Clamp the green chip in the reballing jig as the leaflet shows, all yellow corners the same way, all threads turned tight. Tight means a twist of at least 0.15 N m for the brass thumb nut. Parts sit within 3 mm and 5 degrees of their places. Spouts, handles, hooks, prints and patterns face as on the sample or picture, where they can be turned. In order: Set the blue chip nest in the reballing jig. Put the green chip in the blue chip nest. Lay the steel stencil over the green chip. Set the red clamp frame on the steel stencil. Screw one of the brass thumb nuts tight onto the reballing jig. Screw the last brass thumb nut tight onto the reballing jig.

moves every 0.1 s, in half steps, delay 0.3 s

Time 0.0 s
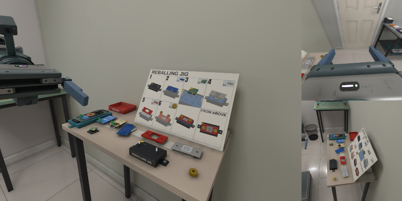C517 R460520305576532444443495418110e331476343

hold
B505500500
B516500500
B531500500
B545500500
B554500500
B558500500
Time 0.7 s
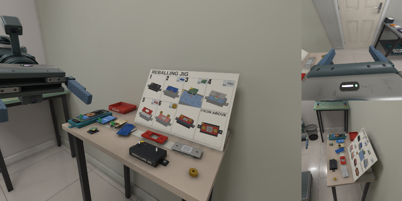C517 R462520308577532444443495418110e333476345

B556500500
B550500500
B538500500
B523500500
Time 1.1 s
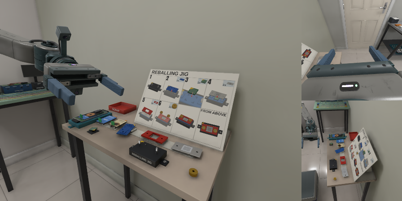C517 R475520328576532444443495418110e345476363

B508500500
hold
hold
hold
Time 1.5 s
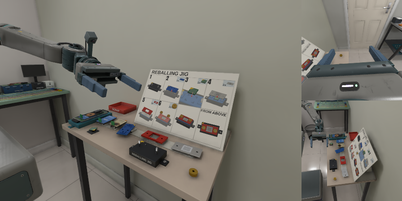C517 R483520340576532444442494418110e355476377

hold
hold
R499502503508502498500
R499506509515504495460
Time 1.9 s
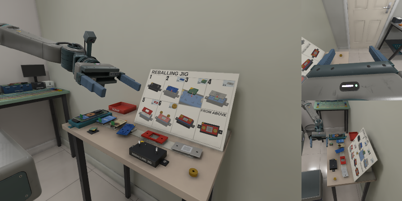C517 R483520339576532444443494418110e354476377

R499510515529510491460
R498514520543514484469
R498516526555520481500
R495518529561524481500
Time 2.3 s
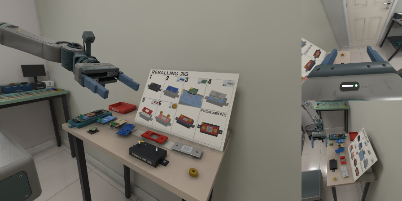C517 R483521340576535445441502420080e354475377

R495520531563526480500e505486496
R495522531563528480500e503490497
R496522533564530482500e506488498
R495520531562532484500e510486499
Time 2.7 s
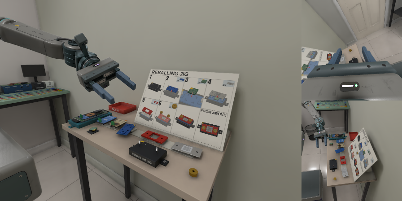C517 R482525346573547450432541439064e355471376

R495520531561534487500e511488501
R495522531561536487500e511488501
R495522531559540488500
R495520531558542490500
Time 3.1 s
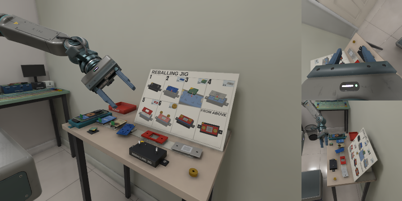C517 R481529353569559458430569482064e356469375

R495520531558542490500
R495520531556542493500
R495520531555544495500
R495520531554546498500e515498508
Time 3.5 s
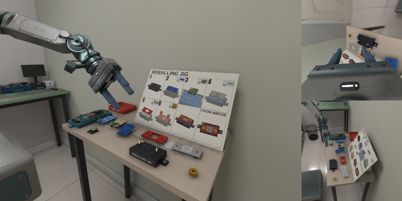C517 R479534360563570467438571534064e358468376

R495522531554548498500
R495522531552550498500
R495520531551552501500
R496520533549552503500
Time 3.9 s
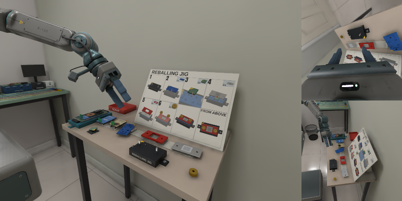C517 R478538366556580478460549577064e361467377

R495520531548552506500e519494508
R495522531549554508500e522496510
R495522531547556508500e521494508
R495520531543556509500e523492507
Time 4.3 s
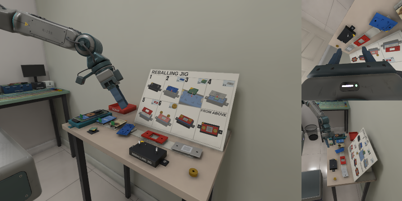C517 R477543373548587489495515599064e364466379

R495520531542556512500e525490507
R495520531542556514500e530490507
R495520531541558516500e529486505
R495520531540558519500e532488507
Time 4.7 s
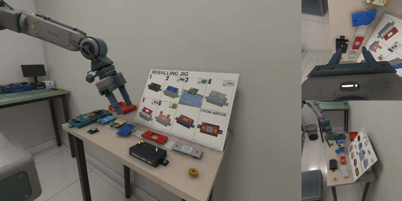C517 R476547380540592500536484592064e369465381

R495520531536558522500
R495520531534558523500
R495520531533558523500
R493522532533558525500e535490506
